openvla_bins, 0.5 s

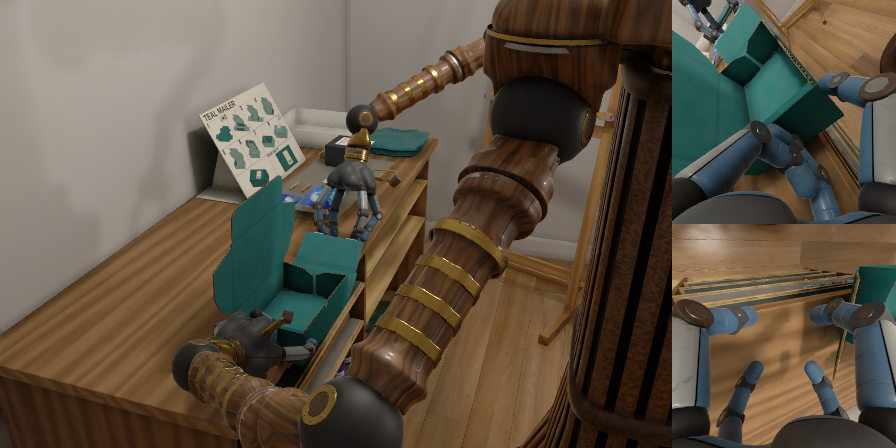R 21 21 1646, -16 99 0, -89 -14 -44, 91, tips 0 -55 178, 55 0 179, 0 55 179, -55 0 179. L -114 221 1292, 36 0 93, 92 17 -35, 154, tips 0 67 181, -28 0 107, 1 -107 176, 15 0 138. Base. Camera 803, 0 -90 -43

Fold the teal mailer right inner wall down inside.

126 140 127 122 128 130 118 128 128 128 128 128 128 128 128 128 128 128 128 127 128 128 127 129 127 182 128 128 128 128 128 128 128 128 128 128 128 128 128 128 128
